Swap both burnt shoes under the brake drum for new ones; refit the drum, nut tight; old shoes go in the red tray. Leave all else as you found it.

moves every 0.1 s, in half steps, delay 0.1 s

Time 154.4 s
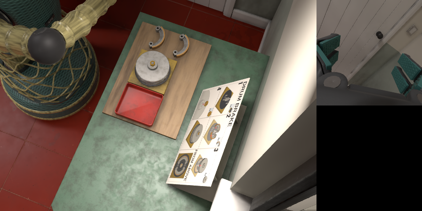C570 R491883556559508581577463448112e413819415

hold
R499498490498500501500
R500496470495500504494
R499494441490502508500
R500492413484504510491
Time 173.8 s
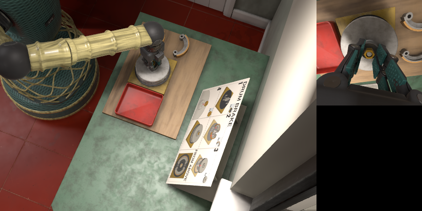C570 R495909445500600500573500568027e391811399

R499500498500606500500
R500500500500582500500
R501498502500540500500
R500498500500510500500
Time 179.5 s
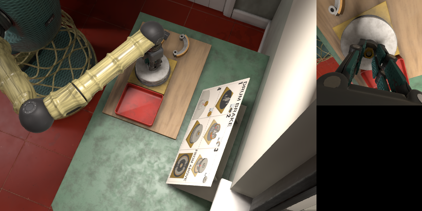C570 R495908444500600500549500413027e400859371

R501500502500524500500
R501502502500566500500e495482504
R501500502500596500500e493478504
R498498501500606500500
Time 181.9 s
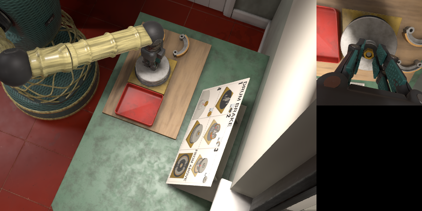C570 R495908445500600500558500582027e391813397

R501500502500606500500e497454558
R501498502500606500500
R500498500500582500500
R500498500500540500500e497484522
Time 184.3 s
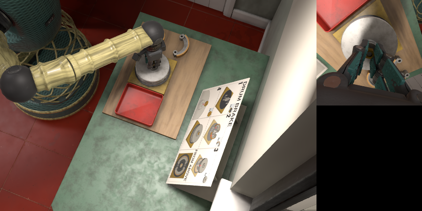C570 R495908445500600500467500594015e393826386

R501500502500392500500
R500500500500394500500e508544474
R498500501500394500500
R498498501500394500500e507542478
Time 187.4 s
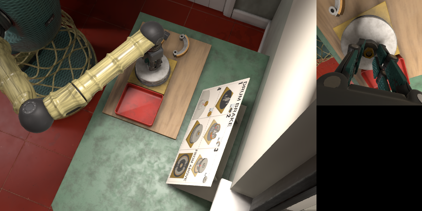C570 R495908445500600500548500412027e400858371

R501500502500544500500e499488504
R501500502500584500500
R498500501500604500500e492472507
R498498501500608500500
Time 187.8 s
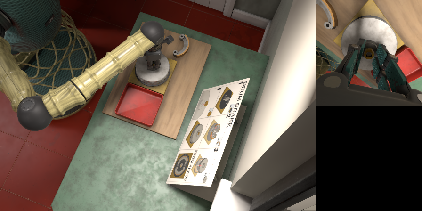C570 R495908445500600500508500400027e399855372

R500500500500608500500e492470509
R501498502500606500500
R501500502500606500500e493470511
R500498500500606500500
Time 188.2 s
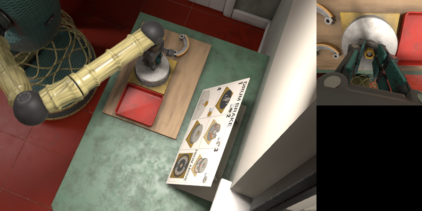C570 R495908445500600500441500419027e397848374

R500500500502606499500e491466511
R500498500500608500500
R500500500500606500500e493464517
R500500500500606500500
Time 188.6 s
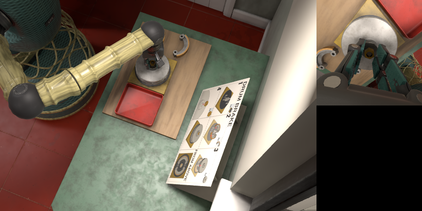C570 R495908445500600500400500497027e396840377

R498500501500606500500e492464520
R499498503500606500500
R501500502502606499500e491460524
R500498500502608499500
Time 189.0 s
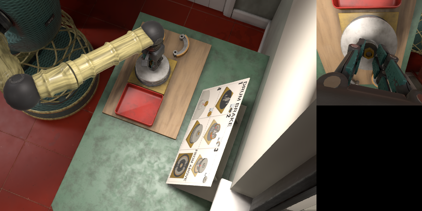C570 R495908445500600500428500570027e394832382

R500498500500606500500e491456529
R501498502501606502500
R500500500501608502500e493456536
R500498500500608500500
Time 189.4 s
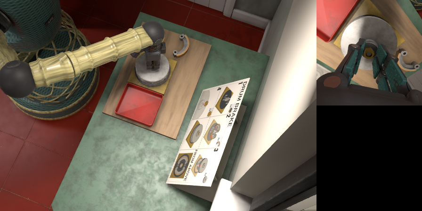C570 R495908445500600500491500600027e392822389

R498498501500606500500e492452543
R501498502500606500500e494454544
R500500500500606500500
R500500500500606500500e494452557
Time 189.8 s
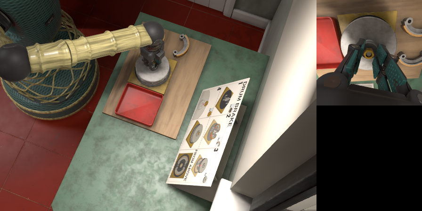C570 R495908445500600500573500568027e391812398

R499498503500606500500
R500498500500598500500e497458560
R500498500500562500500
R500500500500522500500
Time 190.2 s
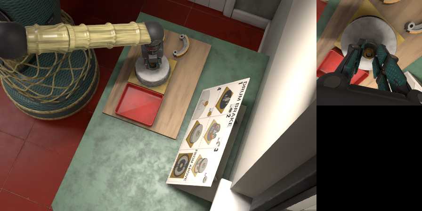C570 R495908445500600500600500501027e390802411

hold
R500500500500500500473
hold
hold
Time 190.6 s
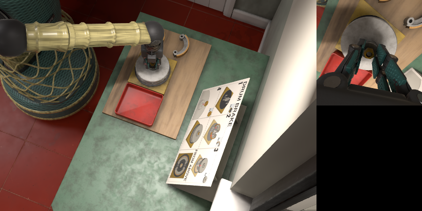C570 R495908445500600500600500497019e390801413

hold
hold
hold
R500500500500456500500e502520468
R501500502500412500500
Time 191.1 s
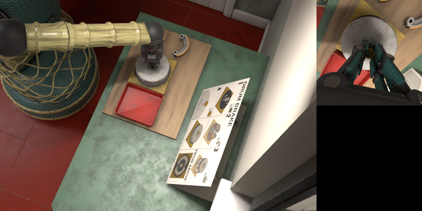C570 R495908445500600500600500497015e390801413

R500500500500394500500e503550434
R501500502500394500500
R500500500502394499500e505552439
R501500502502394499500e508554442
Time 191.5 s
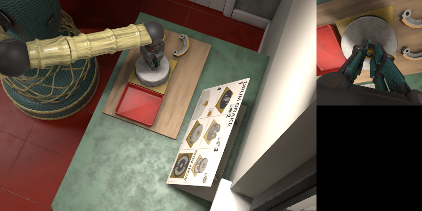C570 R495908445500600500571500571015e390810401

R501500502500394500500
R501500502500394500500e507552453
R501500502500394500500
R500500500502394499500e508550461
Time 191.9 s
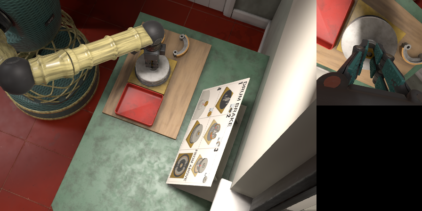C570 R495908445500600500500500600015e392820390

R500500500502394499500e507550464
R500498500500394500500e508548468
R501498502500394500500
R501498502500394500500e508544474
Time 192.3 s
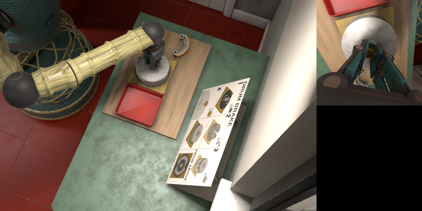C570 R495908445500600500428500569015e394830383

R501498502500396500500
R500498500500396500500e507540478
R500498500500396500500
R500498500502394499500e508540480
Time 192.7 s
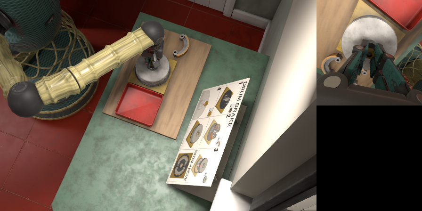C570 R495908445500600499400500498015e395839378

R500498500500396500500e509542482
R500498500500396500500
R500498500500396500500e506536485
R501498502500394500500
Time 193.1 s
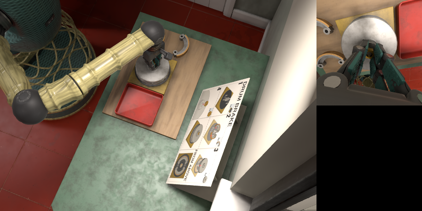C570 R495907445500600500431500427015e397847375

R501502502500394500500e509536489
R501500502500402500500
R500496500500438500500
R500492500
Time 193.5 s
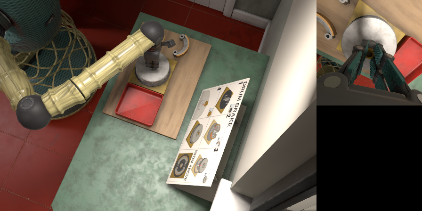C570 R495907445500600500492500400015e399854373

R498494501
hold
hold
hold
R501482502500502500500e501498502
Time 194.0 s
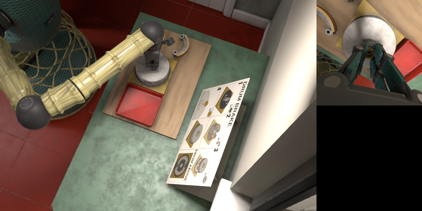C570 R495906445500600500501500400015e398854372

R506470500500508500500
R526478491500524500500
R550496481500540500500
R574514470500548500500e536504526
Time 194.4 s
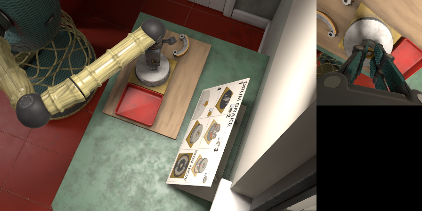C570 R497902444500600500492500400015e399852374

R588524466500550500500e546516529
R586536466499558498500e546514531
R575544472497564499500e539514529
R554556479497566499500e531518521
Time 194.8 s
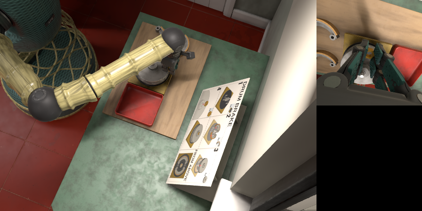C570 R515907437499600501455500411015e409854380

R535568486499564498500e520520510
R517572494499548498500e510524499
R504566499499532498500e504524492
R498556501499518498500
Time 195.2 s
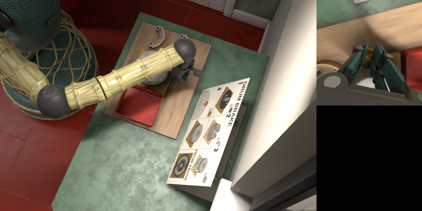C570 R523920434499600500421500439015e414858383

R498540501
R500528500
R500520500500500500518
R500510500
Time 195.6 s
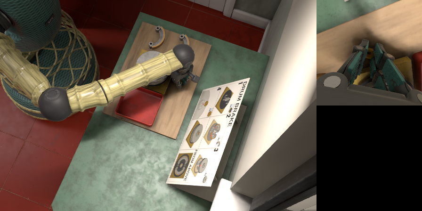C570 R523930434500600500416500445015e414862382

hold
hold
hold
hold
R501482502
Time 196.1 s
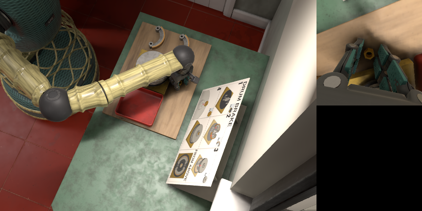C570 R523931434500600500416500445033e415862382

R501462502499500498503e494486500
R500434500498496488500e481472494
R498416501494492477507e463458485
R486404507491486463500e436448469
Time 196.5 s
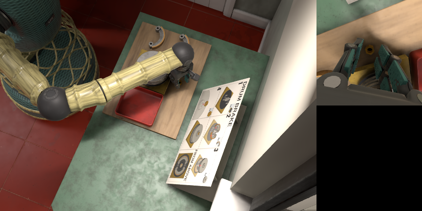C570 R523924434504600499417503444036e413859382

R467406514490482457506e417448456
R439424521491482467500e418456458
R421444527494484483504e427466466
R416462533496486495500e441474476
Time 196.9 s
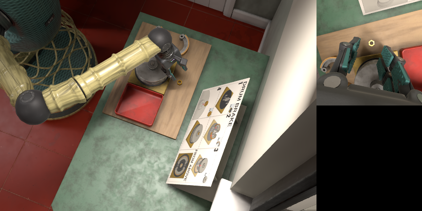C570 R516905436531595494427519434048e397848374

R417474530496488501500e452478483
R427490527498490505500e466486486
R442504522499492511500e485494494
R468524513503496535500e527506512
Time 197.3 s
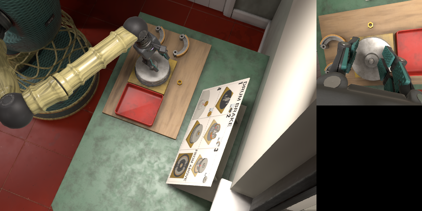C570 R499899443534594494434519427052e386843370

R489536506509500556503e565518530
R504534505509500550500
R505522502505500528500
R500510500502500512500
